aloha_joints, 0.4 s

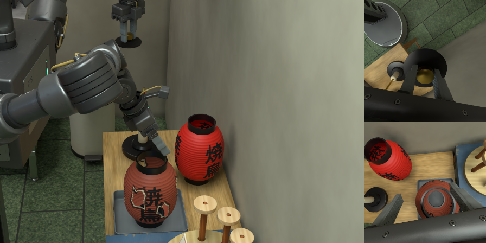R joints 126 20 -103 131 -67 -5 0, 477 -84 262, 48 20 -86, 39 -92 0, 96. L joints 1 126 23 136 -76 41 114, 304 425 307, 0 0 -100, 56 83 0, 31. Torso joints 680. Camera 605 -1321 1137, -5 84 -55, 99 10 6
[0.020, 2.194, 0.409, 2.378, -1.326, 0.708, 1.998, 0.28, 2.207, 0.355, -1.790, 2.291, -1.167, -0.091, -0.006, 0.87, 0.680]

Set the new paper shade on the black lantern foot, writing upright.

[0.020, 2.194, 0.410, 2.381, -1.324, 0.707, 2.003, 0.01, 2.143, 0.187, -1.793, 1.994, -1.101, -0.075, -0.219, 0.87, 0.682]
